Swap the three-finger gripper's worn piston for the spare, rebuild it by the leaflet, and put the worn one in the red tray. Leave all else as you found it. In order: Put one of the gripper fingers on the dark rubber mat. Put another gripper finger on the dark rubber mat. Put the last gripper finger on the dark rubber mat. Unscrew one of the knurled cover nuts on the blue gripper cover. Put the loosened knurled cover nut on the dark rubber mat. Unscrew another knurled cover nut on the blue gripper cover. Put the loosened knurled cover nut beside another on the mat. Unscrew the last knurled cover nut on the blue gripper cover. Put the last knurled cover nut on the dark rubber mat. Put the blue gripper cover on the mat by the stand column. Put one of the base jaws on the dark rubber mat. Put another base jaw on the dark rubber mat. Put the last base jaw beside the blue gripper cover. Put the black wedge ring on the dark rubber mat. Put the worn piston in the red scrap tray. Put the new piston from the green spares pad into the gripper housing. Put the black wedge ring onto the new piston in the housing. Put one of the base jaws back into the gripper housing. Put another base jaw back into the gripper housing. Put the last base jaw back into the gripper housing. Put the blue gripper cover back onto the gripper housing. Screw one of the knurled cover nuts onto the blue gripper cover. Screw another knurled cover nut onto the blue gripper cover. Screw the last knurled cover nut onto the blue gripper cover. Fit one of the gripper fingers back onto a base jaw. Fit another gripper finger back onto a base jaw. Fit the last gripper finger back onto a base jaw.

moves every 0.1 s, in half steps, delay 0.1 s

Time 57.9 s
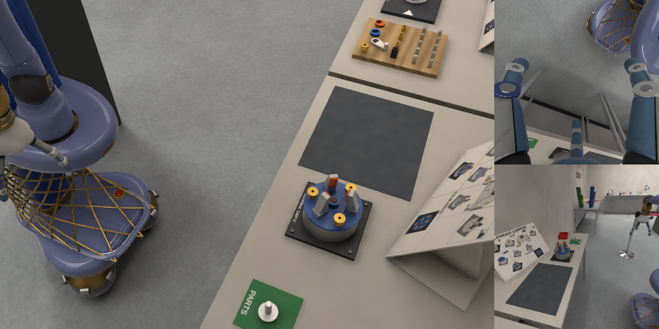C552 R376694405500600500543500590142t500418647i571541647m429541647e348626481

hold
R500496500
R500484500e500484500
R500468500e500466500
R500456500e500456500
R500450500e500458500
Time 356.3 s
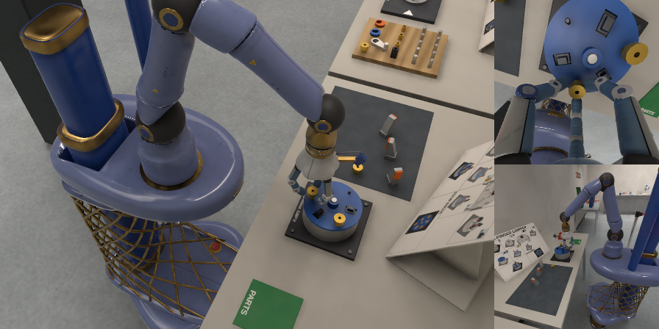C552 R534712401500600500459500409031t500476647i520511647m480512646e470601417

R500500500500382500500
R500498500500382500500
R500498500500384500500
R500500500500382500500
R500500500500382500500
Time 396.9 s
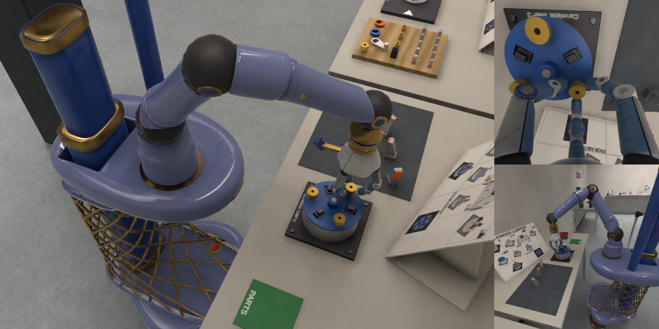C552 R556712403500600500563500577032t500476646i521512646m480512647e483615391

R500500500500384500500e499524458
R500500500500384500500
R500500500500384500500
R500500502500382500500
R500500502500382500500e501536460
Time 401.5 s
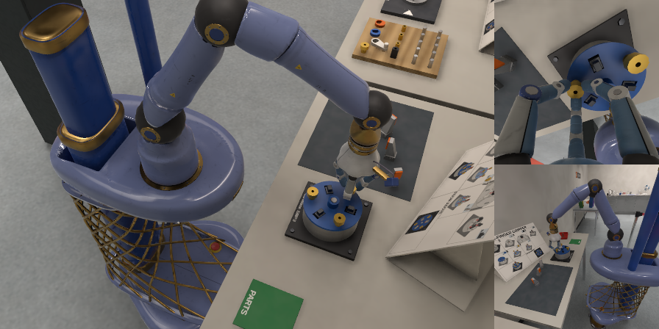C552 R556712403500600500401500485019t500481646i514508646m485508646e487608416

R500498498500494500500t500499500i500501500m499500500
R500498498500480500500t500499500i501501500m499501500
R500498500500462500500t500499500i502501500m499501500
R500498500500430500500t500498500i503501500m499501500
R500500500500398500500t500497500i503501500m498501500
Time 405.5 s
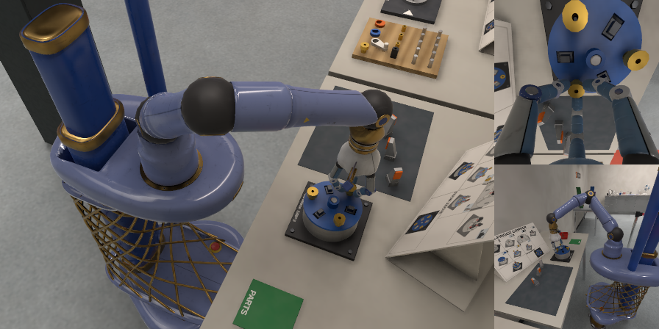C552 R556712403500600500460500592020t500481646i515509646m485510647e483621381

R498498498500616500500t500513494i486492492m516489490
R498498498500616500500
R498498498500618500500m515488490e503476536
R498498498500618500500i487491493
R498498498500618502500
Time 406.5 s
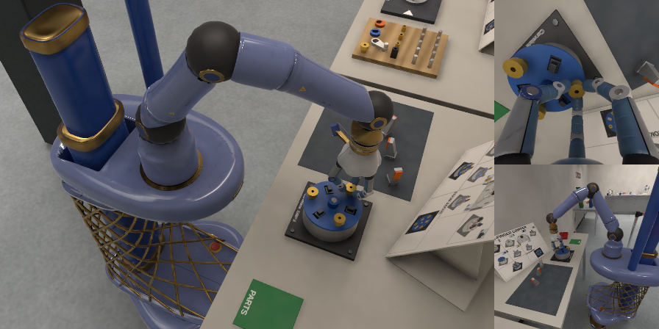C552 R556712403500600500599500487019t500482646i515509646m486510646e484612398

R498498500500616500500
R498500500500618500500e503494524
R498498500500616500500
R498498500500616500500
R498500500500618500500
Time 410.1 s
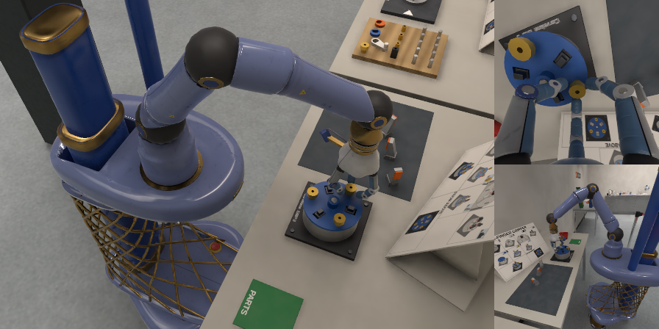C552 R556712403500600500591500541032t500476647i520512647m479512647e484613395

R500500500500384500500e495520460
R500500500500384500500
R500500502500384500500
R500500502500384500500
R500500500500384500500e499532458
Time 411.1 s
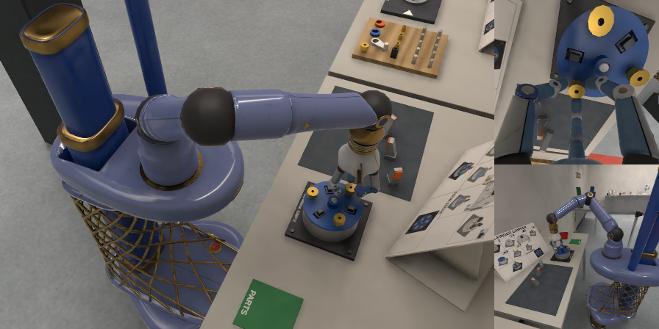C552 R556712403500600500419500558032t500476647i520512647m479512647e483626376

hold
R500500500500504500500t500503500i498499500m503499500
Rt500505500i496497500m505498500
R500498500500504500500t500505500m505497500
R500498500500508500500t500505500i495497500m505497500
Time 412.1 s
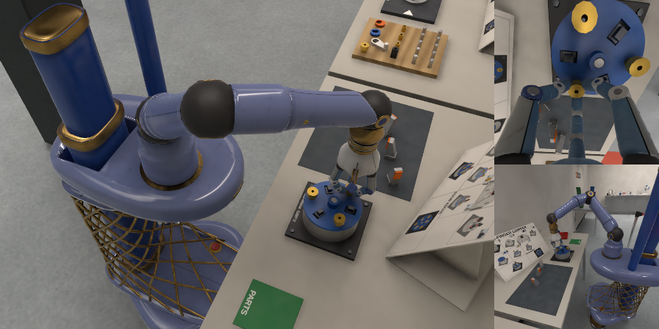C552 R556712403500600500440500580020t500482647i516508646m485510647e483623379

R500498500500606500500t500522487i474485481m527483480
R498498500500606500500m526483481e501476532
R498498500500606500500m526482481
R498498500500608500500
R498498500500606500500
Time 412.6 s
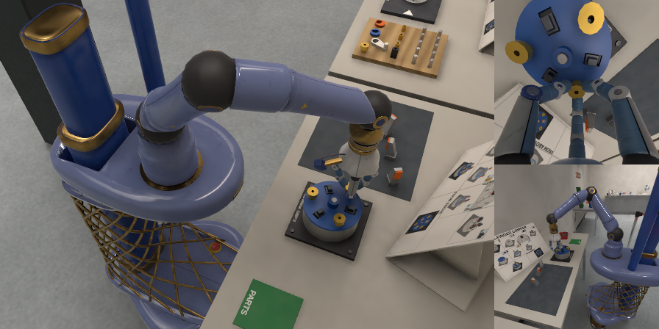C552 R556713403500600500535500594018t500483646i514509646m486510646e483617388

R498498500500604500500
R498498498500604500500
R498498498500606500500e503490526
R498498498500606500500i475483482
R498498498500608500500
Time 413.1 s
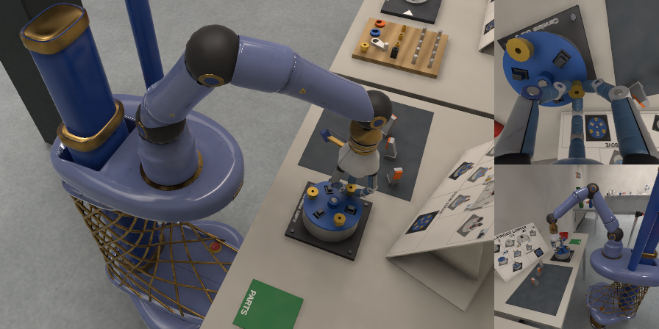C552 R556713403500600500599500511018t500483646i514509646m486510646e484612399

R498498500500606500500
R498498500500604500500m525481481
R498498498500602500500
R498496498500582500500e502496512
R498498498500562500500
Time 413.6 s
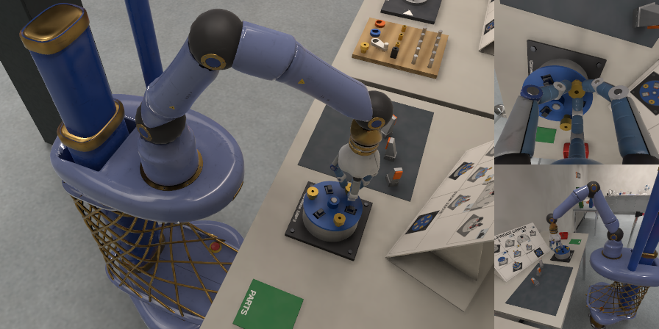C552 R556713403500600500565500424018t500483646i515508646m486510646e485610405

R498498500500554500500
R498496500500552500500
R498498500500550500500m524481481
R498498500500550500500
R498496500500550500500t500520489i477486484m521482484
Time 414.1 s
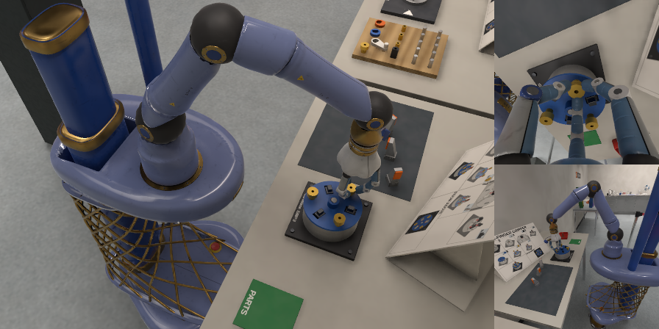C552 R556713403500600501519501402018t500482646i515508646m486509646e486609408

R498496500500550500500t500521489i475485483m522481483
R500498500500550500500t500523487i474485481m523480481
R500498500500550500500
R498496500498550500500t500520489i477486484m521482484
R498496500498550500500t500516492i482489489m516485488
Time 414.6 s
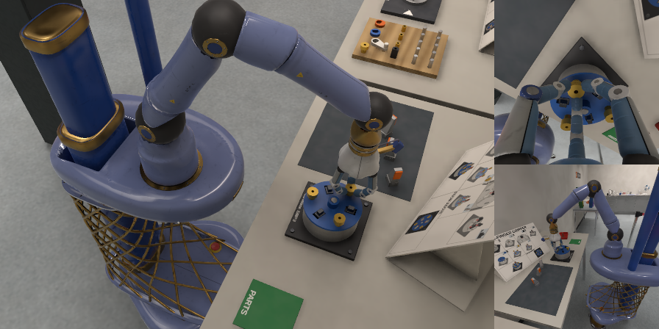C552 R556713403500600501471501404018t500482646i515508646m486509646e486609411

R500498500500552500500
R500498500500552500500t500517492m516485489
R500498498500550500500
R500498498500548500500t500520490i478489487m518483486e498500502
R500498498500538500500t500522488i475488484m521482483
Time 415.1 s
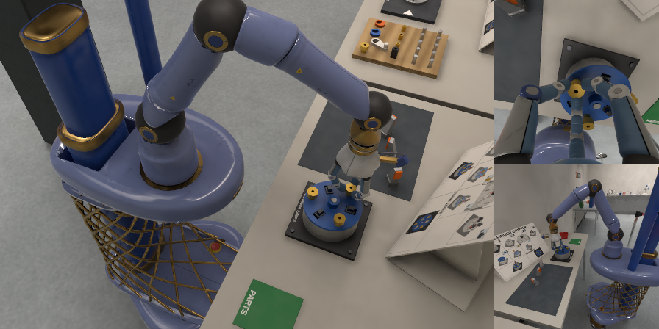C552 R556712403500600501433500425019t500481646i516506646m486509646e487608413

R500498498498524500500t500524487i472488482m523480482
R500500500500492500500
R500500498i471488481m522483483
hold
hold
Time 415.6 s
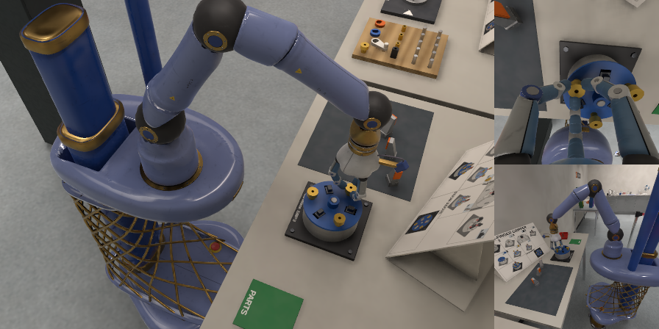C552 R556713404500600501425501434018t500482646i516507646m485505645e487608413

Rm524486483
Rt500514493i482491490m515491491
R500498498500498500500t500503499i497498499m503498499
Rt500499500i501500500m499500500
Rt500499500i501501500m499500500
Rt500499499i501501499m499501499
Rt500498499i502502499m499501499
R500492500500498500500t500493500i506505500m493505500
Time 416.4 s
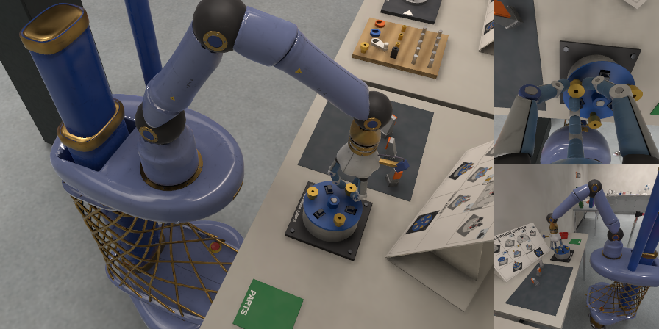C552 R556712404500600501426501433023t500479646i518508646m483506646e487608413

R500476500t500489500i508506501m490509501
R504462508500492500500t500492500i506505501m492508501
R517462528500474500500t500497500i503503500
R533472555500452500500i501502500m499501500
R548484577500428500500
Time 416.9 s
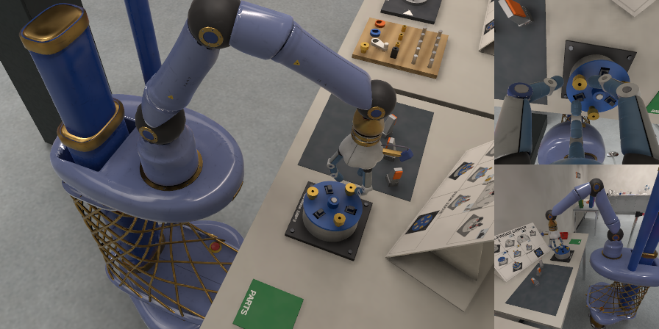C552 R557706406500600501432501426044t500470646i525514647m474515646e485607415

R556494593500414500500
R560502598500410500500
R560506600500410498500
R560510598500412498500
R558512597500412498500
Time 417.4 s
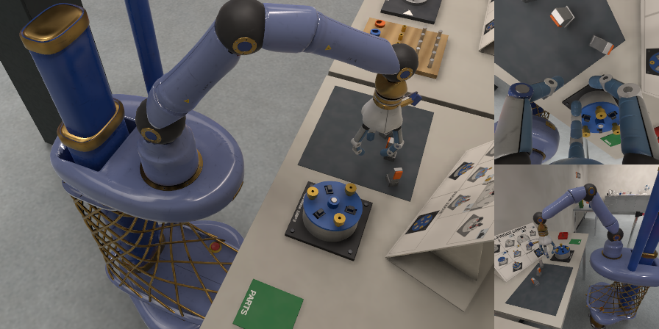C552 R574704433500600500512500401044t500470646i526515646m474515646e500616419

R558516597500412498500e564556520
R558520595500414498500
R556524591500416498500
R550528581500424498500
R535528559500446498500
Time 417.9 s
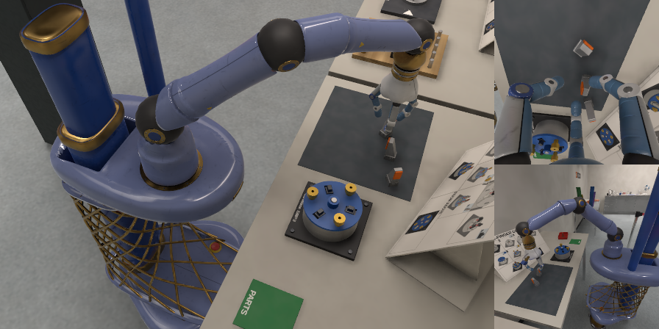C552 R589710459500600500581500441044t500470646i526515646m474515646e518634428

R519524534502468498500
R508512514
R502502502500498500500
R500500498
hold
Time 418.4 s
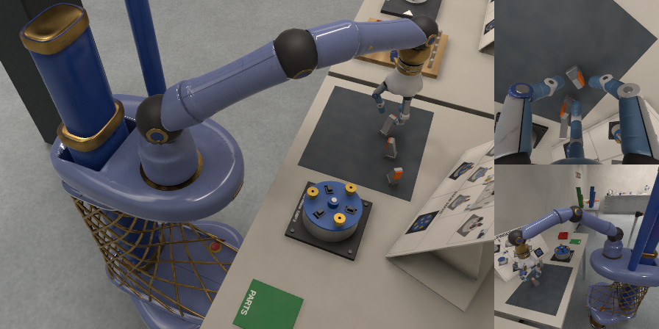C552 R593714465499600500591500459044t500470646i526515646m474515646e521639431

hold
R500510500500498498500t500504500i496498500m504499500
R500522502500496498500m504498500
R498526500500496500500t500504500i496498500m504498500
R498524500t500504500i496498500m504498500
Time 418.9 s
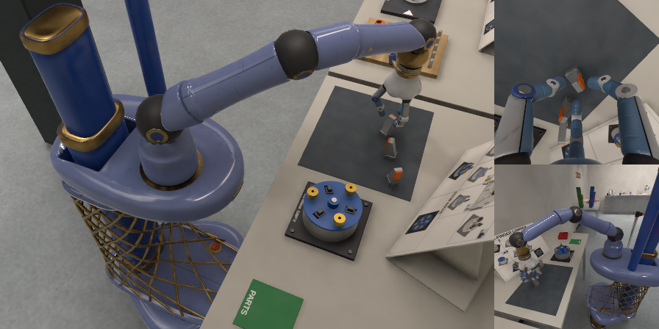C552 R593717466500600500592500461037t500474646i523513647m477513646e521640431

R500524500t500504500i496498500m504498500
R500524500t500504500i496498500m504498500
R500514500t500504500i496497500m504498500
Rt500504500i496497500m504498500
Rt500504500i496497500m504498500
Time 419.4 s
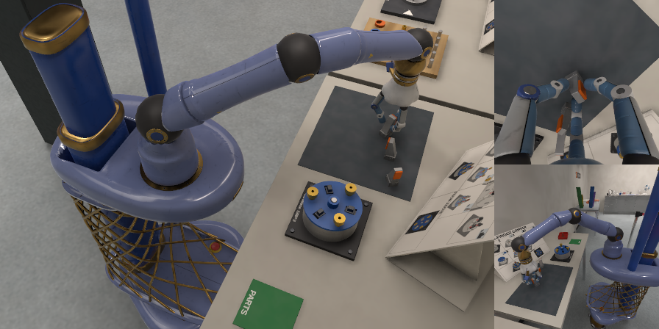C552 R593722466500600500592500461025t500479646i518510647m482511646e522641431

Rt500505500i496498500m504498500
Rt500501499i498499499m501499499
Rt500508496i489494494m511494494
Rt500516491i479488486m520488487
R498500500t500521489i474485482m526485483
R498496498i477487484m524485484
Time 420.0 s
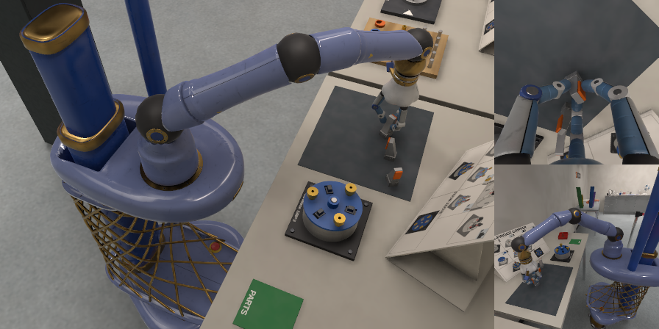C552 R593722466500600500592500461017t500483646i513507645m485509645e522641431

R492480490i478487485
R483462478m523485484
R465448451
R450444429500500502500e451434443
R438448416
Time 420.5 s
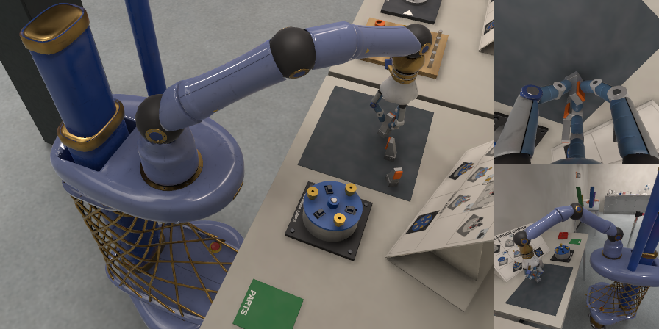C552 R589716460501600500592499461016t500483646i513507645m486509645e517634426

R434454410498500504500
R434460408m522484484
R432464406
R432468406500502504500
R432470406498502504500
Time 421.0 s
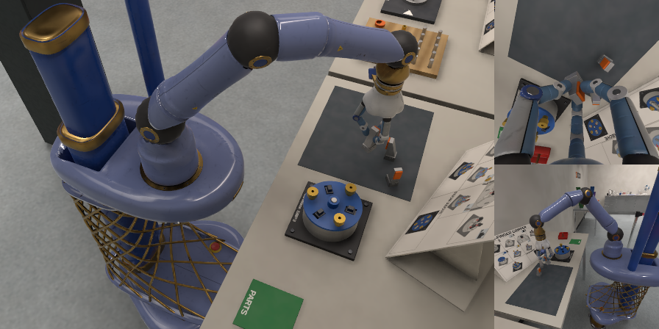C552 R572704436500600499592500461016t500483646i513507645m486509645e498616413

R432474406498500504500e431464476
R430478404498500504500
R430484402498502504500
R430488404
R432496408498500504500t500520489i479488486m522483484
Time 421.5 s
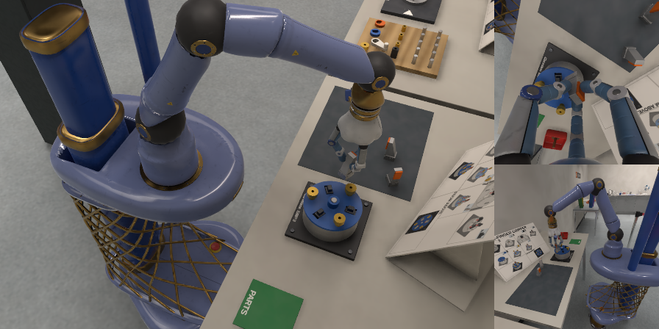C552 R551697408498600498592501460016t500483646i512507645m486509645e475604408

R436506412
R454518435
R471526461
R488518484
R496506496
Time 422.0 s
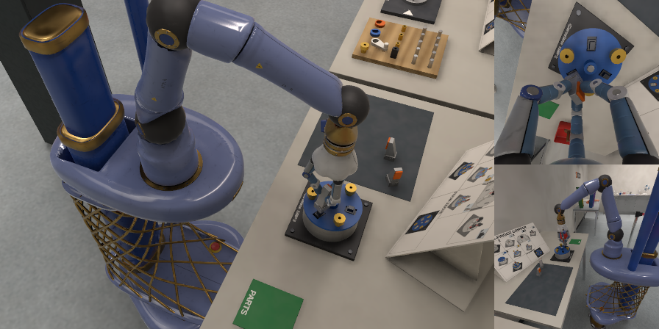C552 R539701391497600497592502460016t500483646i512507645m485509645e469603408

hold
R500498500500502502500
hold
hold
R500500500m522482484
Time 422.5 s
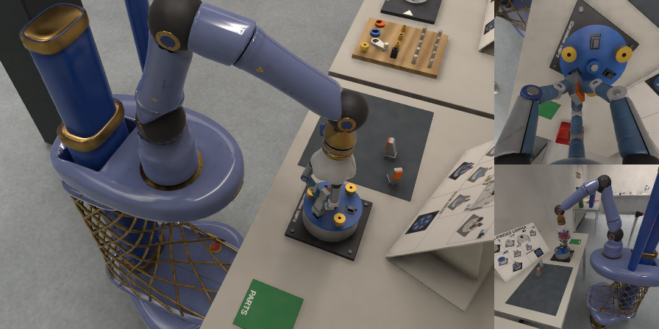C552 R539702390496600497591503459016t500483646i512507645m485509645e470603407

R502502502500498500500
R504504504500496500500
R504504504
R502504502
R500506500
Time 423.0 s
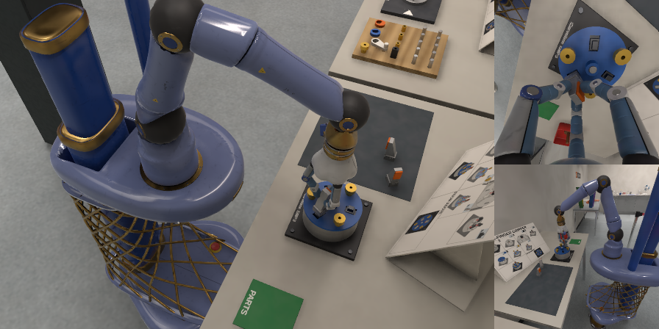C552 R539702391496600497592503461016t500483646i512507645m485509645e470603407

R500508500502500500500i480488487
R500508500
R500506500
R500506500
R500508500
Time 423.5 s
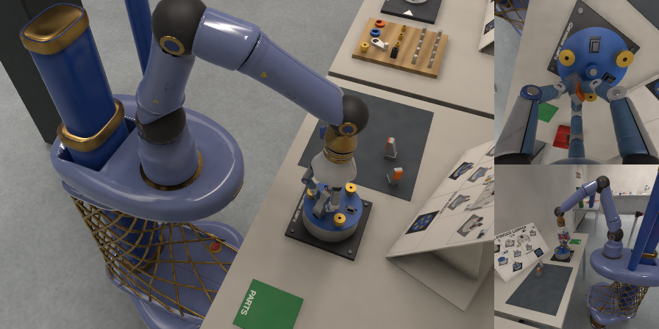C552 R539705391496600498592503461016t500483646i512507645m485509645e471604406

R500506500
R500504500
R498506500
Rt499521488i481488487m522481483
R500504500
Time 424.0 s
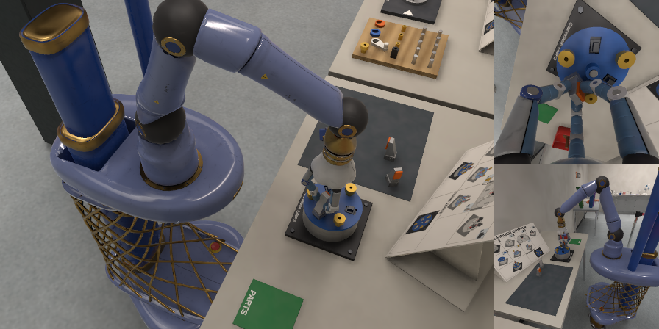C552 R539706391496600498592503461016t500483646i512507645m485508645e472604405

hold
hold
R500500500t499521488i482488488
hold
R500500500
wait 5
R500502500t499515492i487492493m517487489
R500504500t500505498i496497498m505496497
R498504500500498500500t500499500i501500500m499500500
Rt500499500i501501500m499500500
Rt500498500i502501500m499500500
R500500500t500498500i502501500m498500500
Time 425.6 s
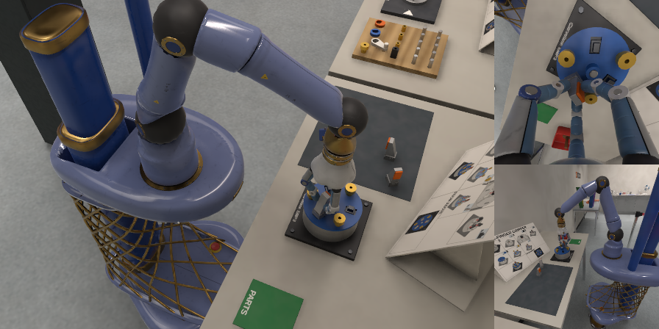C552 R539706391496600498592503462021t500480646i514508645m483510646e472604405

R500482500t500493500i507504500m494503500
R500462500t500490500i510506500m490505500
R500448500i509505501
R504444504i506504501m495503500
R521456521t500499501i503502501m499501501
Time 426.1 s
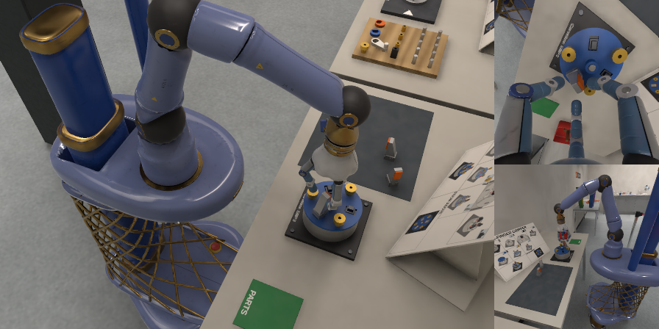C552 R539698391496600498592503462041t500471646i523514646m474514646e469603408

R543472543
R562492566500500498500
R574508580
R580520586502500498500i501500500
R580528584
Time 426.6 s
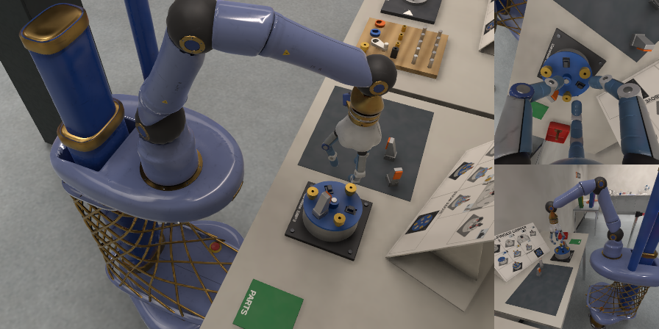C552 R556695409497600498592502462043t500470647i525515646m474515647e481607408

R578532582502500496500
R576532584
R576536584502500496500e576550514
R578540582
R574544578502500496500
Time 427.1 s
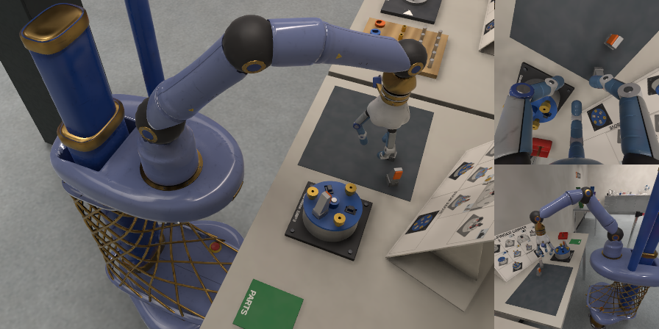C552 R575703430497600499592502461044t500470647i526515646m474515647e499617410

R568546574502500494500
R553542555
R533534533
R516520514
hold
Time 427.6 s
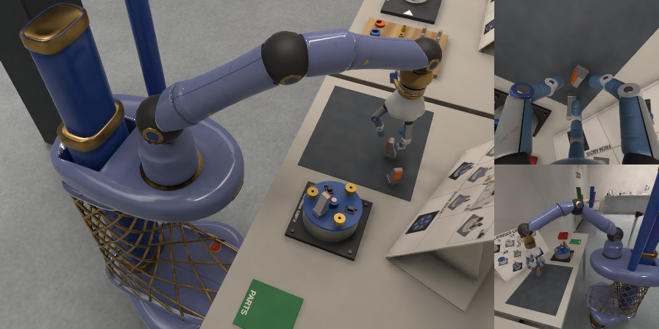C552 R589714445499600500592501461044t500470647i526515646m474515647e515631419

hold
R500498500
R500500500t500504500i498499500m503498500
R500510500t500506500i496498500m505497500
R500522500t500506500
R500526500t500506500i496498500m505497500
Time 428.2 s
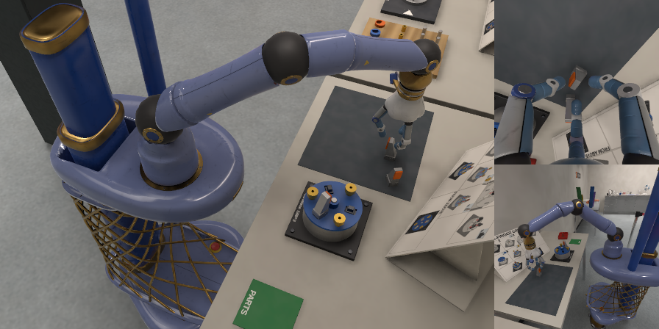C552 R590715445500600500592500461037t500475647i524514646m477513647e515633419

R500526500500502500500t500506500i496498500m505497500
R498526500t500506500i496498500m505497500
R500522500t500506500i496498500m505497500
R500512500t500506500i496498500m505497500
R500504500t500501499i496498500m501500499
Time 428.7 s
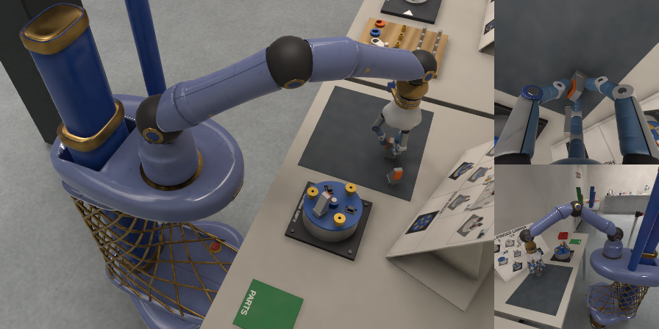C552 R590722445500600500592500460024t500482647i519511646m483510647e517634419

Rt500502499i499500500m502499499
Rt500509495i490494495m512493494
Rt500517492i482489489m521488488
Ri481489489
R498496498
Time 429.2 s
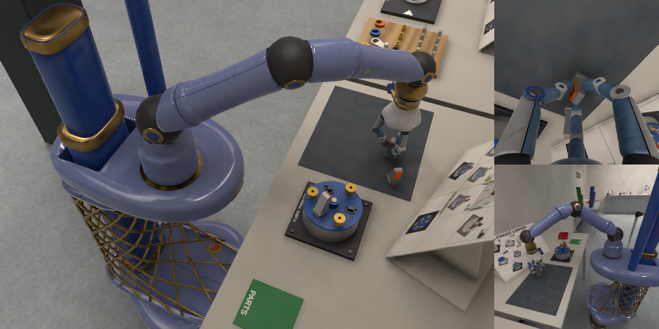C552 R590722445500600500592500460016t500487646i517509646m486507646e517634419

R492480490i482491490
R485460478t500512494
R469444455500500498500e461456469
R456438433498500498500t500513493i480490489m520490488e443444459
R444440419t500515492i478489487m523488486
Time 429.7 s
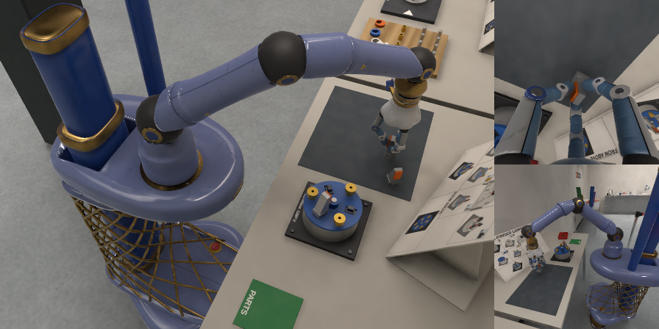C552 R585713438501600500592499460015t500487646i516509646m486507646e508625413

R440444414500500500500t500517490i475488484m525487483
R440452410500500500500t500518490i474487483m526487482
R438456408498500500500
R436462408498500500500
R434470406500500498500
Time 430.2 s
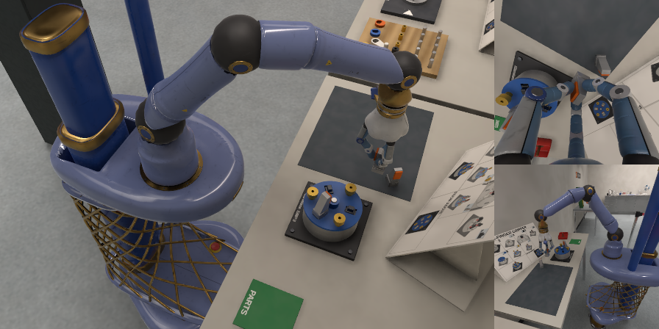C552 R571701417503600499592497461015t500488645i516509646m486507646e492613407

R434484406
R440500412498500500500
R460518439
R477528467e492502484
R490520488i474488483m526487482
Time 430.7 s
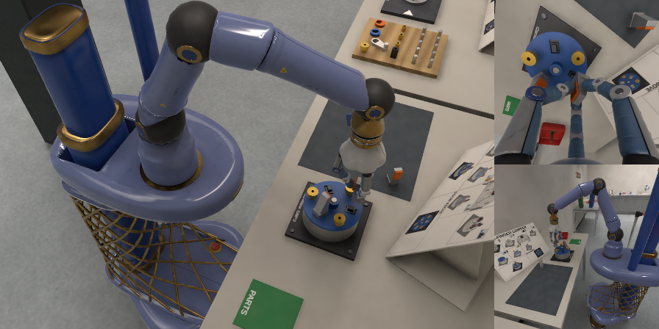C552 R554700393505600498592495461014t500488645i516509646m486507646e476607403

hold
hold
R500500500
hold
R498500500
R496502502500502500500
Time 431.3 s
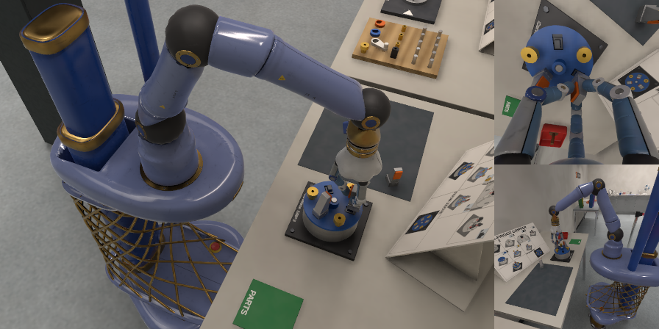C552 R554702392505600498592495461014t500488645i516509645m486508646e477607402

R494502502
R494502500498502500500t500516491i473488483m527488482
R496502500
R498504500
R500506500
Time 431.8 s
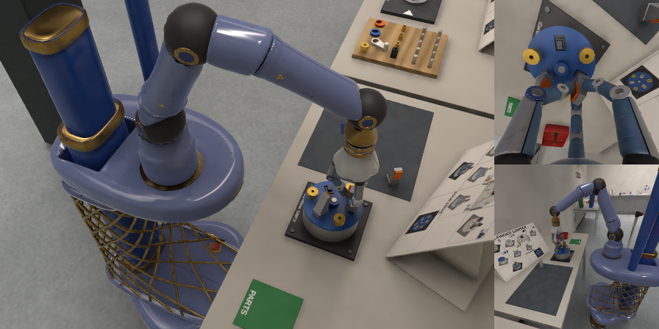C552 R553703393505600497591495459014t500488645i516509646m486508646e476606403

R500506500
R500506500
R500508500
R500508500
R500508500
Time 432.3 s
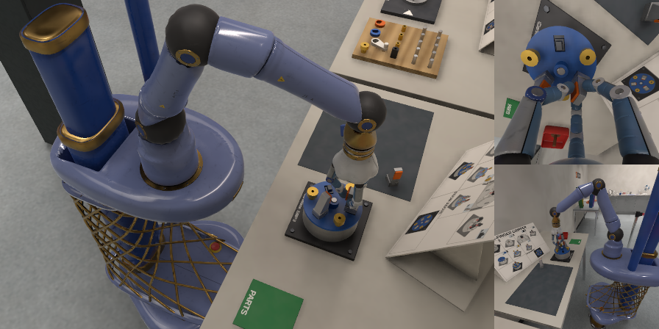C552 R553705392504600497591495459014t500488645i516509646m486508646e477607402

R500506500500500498500i473489482m528488481
R500504500
R500504500
R500506500
hold
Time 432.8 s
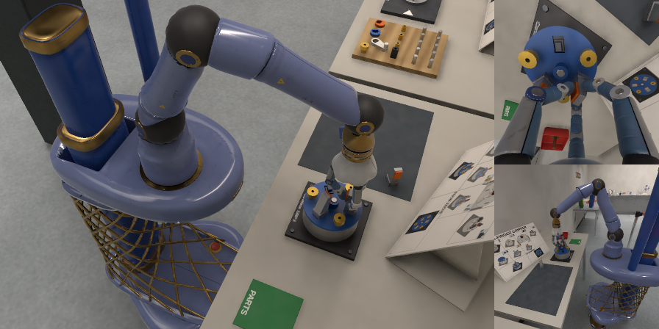C552 R553706393505600497591494459014t500488645i516509645m486508646e477607402

hold
R500500500
hold
hold
Rt500515492i472489482
R500500500
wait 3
Rt500514493i474488483m527488482
R500502500t500507497i486495493m514494493
R500504500t500500499i499500500m501500500
Rt500499500i501501500m499501500
Rt500498500i501501500m499501500
R500502500500498500500t500498500i501501500m499501500
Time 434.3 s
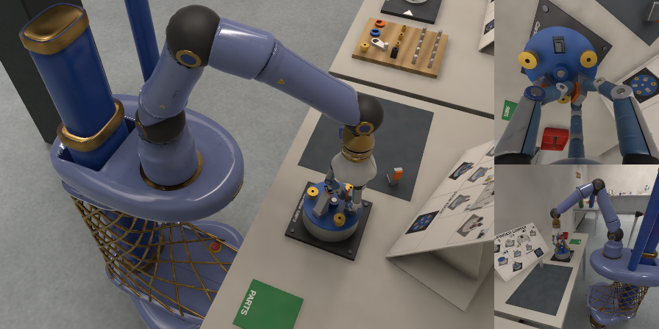C552 R552706393505600497591494459018t500487645i518510646m484508647e477607402

R500498500t500497500i502501500m498502500
R500480500t500488500i509505500m492505499
R502462498t500486501i511506501m490507500
R500448498t500488501i508505501m492505500
R504446502i502502501
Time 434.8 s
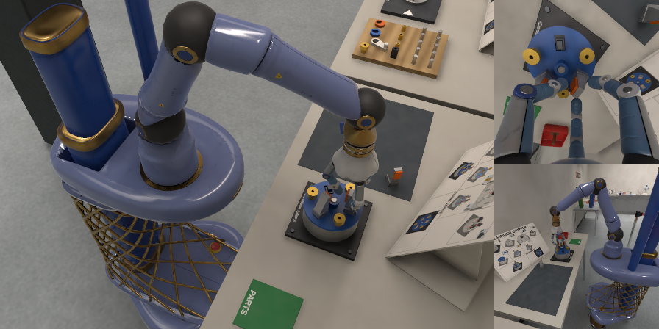C552 R553699393506600497592494460042t500472646i527515647m475514646e475605404

R522462517502500502500i499500500
R543484535i498499500
R567508552502500504500
R582528566
R586544570502502502500
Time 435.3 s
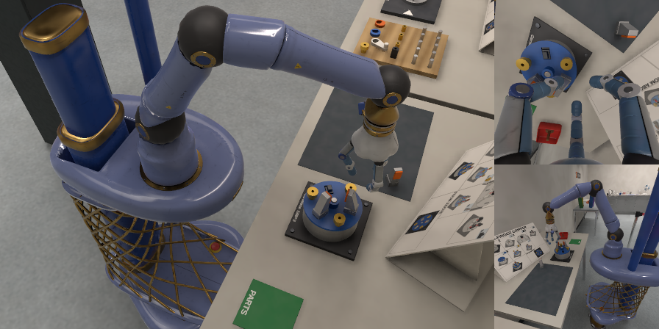C552 R564696401503600499592497460044t500470646i526515647m474515646e481608404

R586550570502502502500
R582554566
R576556562500500500500
R555550547e560556513
R535540531500500500500e538540507
